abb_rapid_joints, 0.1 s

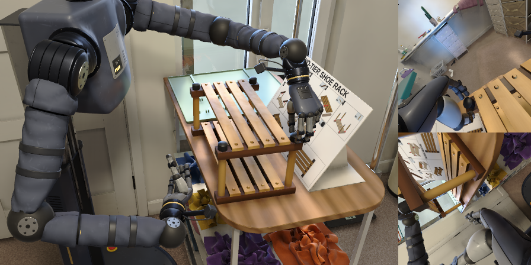R joints -14 31 -14 99 119 -79 55, 290 -99 129, -30 77 56, 24 63 -74, 96, tips 15 -12 123, 21 106 124, 4 106 125, -13 107 122, -28 104 102. L joints 73 17 -72 72 82 -61 -19, 610 -25 202, 0 0 -100, -38 93 0, 34, tips 16 -22 124, 24 -71 125, 6 -71 125, -10 -42 61, -22 -40 55. Torso joints 817. Base. Camera 461 -967 806, -11 83 -55, 99 12 -1
T_ROB_R: MoveAbsJ [-13.8,31.4,-13.8,98.7,119.4,-79.0,54.8], vmax, fine, tool0;
T_ROB_R: g_MoveTo 96.0;
T_ROB_R: Set_thumb [15.0,-12.1,123.0];
T_ROB_R: Set_index [21.1,105.7,124.2];
T_ROB_R: Set_middle [4.0,106.4,125.3];
T_ROB_R: Set_ring [-12.5,106.7,121.6];
T_ROB_R: Set_little [-28.2,104.4,102.2];
T_ROB_L: MoveAbsJ [72.9,17.5,-72.3,72.5,81.9,-61.4,-18.8], vmax, fine, tool0;
T_ROB_L: g_MoveTo 33.6;
T_ROB_L: Set_thumb [16.4,-22.4,124.3];
T_ROB_L: Set_index [24.5,-70.8,125.3];
T_ROB_L: Set_middle [6.2,-71.2,125.0];
T_ROB_L: Set_ring [-9.9,-41.8,60.6];
T_ROB_L: Set_little [-21.8,-39.9,54.6];
Set_torso [817.5];
Set_base [0.0,0.0,0.0];

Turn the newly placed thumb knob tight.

T_ROB_R: Set_thumb [14.9,-12.0,123.1];
T_ROB_R: Set_index [21.1,105.6,124.3];
T_ROB_R: Set_middle [3.9,106.3,125.3];
T_ROB_R: Set_ring [-12.6,106.7,121.6];
T_ROB_R: Set_little [-28.2,104.3,102.2];
T_ROB_L: MoveAbsJ [73.0,17.5,-72.2,72.6,81.9,-61.5,-18.8], vmax, fine, tool0;
T_ROB_L: g_MoveTo 32.4;
T_ROB_L: Set_thumb [15.0,-23.2,124.3];
T_ROB_L: Set_index [24.2,-70.7,125.2];
T_ROB_L: Set_middle [6.5,-70.9,125.0];
T_ROB_L: Set_ring [-9.9,-41.8,63.6];
T_ROB_L: Set_little [-20.7,-38.9,58.3];
